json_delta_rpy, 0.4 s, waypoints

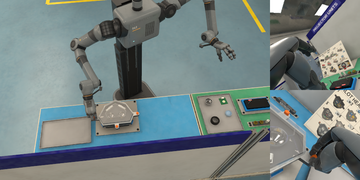R 372 -521 964, 11 -4 -99, 94 -33 12, 5, tips 17 37 123, 24 58 125, 6 59 124, -14 43 56. L 506 451 1107, 78 7 -62, -62 -6 -79, 96, tips 17 11 123, 29 -103 125, 6 -105 125, -13 -40 66. Base. Camera 1148 -624 2322, -50 27 -82, 50 87 -2

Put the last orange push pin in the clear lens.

{"right": {"position": {"x": 0.3, "y": -0.9, "z": -1.1}, "rotation": {"roll": 0.2, "pitch": 0.2, "yaw": 0.0}, "grip": 0.08, "thumb": {"thumb_x": -0.2, "thumb_y": -2.4, "thumb_z": -0.2}, "index": {"index_x": 0.1, "index_y": 2.3, "index_z": -0.1}, "middle": {"middle_x": 0.0, "middle_y": 2.0, "middle_z": -0.3}, "ring": {"ring_x": 0.1, "ring_y": 0.6, "ring_z": -0.4}}, "left": {"position": {"x": 0.9, "y": -1.0, "z": 0.2}, "rotation": {"roll": 0.0, "pitch": 0.1, "yaw": 0.0}, "thumb": {"thumb_x": -0.1, "thumb_y": 0.1, "thumb_z": 0.3}, "index": {"index_x": 0.5, "index_y": -0.9, "index_z": 0.1}, "middle": {"middle_x": 0.0, "middle_y": -0.2, "middle_z": 0.0}, "ring": {"ring_x": -0.3, "ring_y": -0.7, "ring_z": -0.7}}}
